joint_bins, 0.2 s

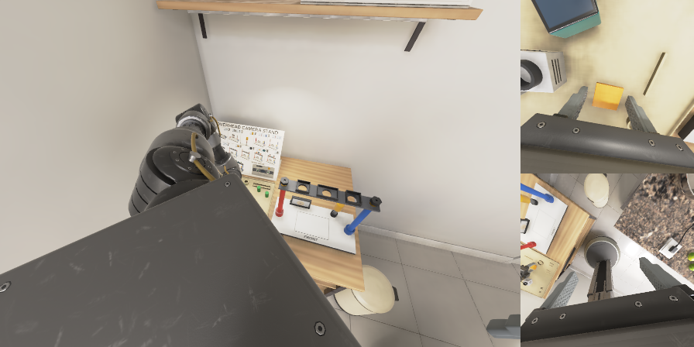R joints 128 28 -92 137 -74 35 -156, 352 -160 536, 0 0 -100, 0 -100 0, 110. L joints 51 69 -122 98 -21 -20 -27, 239 507 17, 0 0 -100, 70 -72 0, 68. Torso joints 920. Base. Head 58 49. Camera 93 67 833, 35 56 -75, 85 -53 0

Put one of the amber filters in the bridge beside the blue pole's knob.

128 128 128 127 128 128 127 255 128 128 128 128 128 127 128 159 128 128 128 128 128 128
